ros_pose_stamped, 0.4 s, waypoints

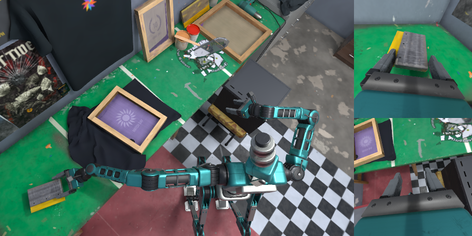R 409 71 250, 50 50 -71, 71 -71 0, 62. L 34 975 77, -31 87 -38, 94 33 -1, 87. Camera -128 555 1319, 39 -15 -91, -5 -99 14
right_pose: {position: {x: 0.4088, y: 0.0709, z: 0.2502}, orientation: {x: -0.855, y: -0.353, z: -0.352, w: 0.147}}
right_gripper: {position: 0.0616}
left_pose: {position: {x: 0.0339, y: 0.9755, z: 0.0775}, orientation: {x: -0.480, y: -0.677, z: -0.320, w: 0.457}}
left_gripper: {position: 0.0875}

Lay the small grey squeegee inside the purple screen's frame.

right_pose: {position: {x: 0.4092, y: 0.0707, z: 0.2501}, orientation: {x: -0.855, y: -0.353, z: -0.352, w: 0.147}}
left_pose: {position: {x: 0.0460, y: 0.9306, z: 0.1284}, orientation: {x: -0.486, y: -0.669, z: -0.327, w: 0.458}}
left_gripper: {position: 0.0777}
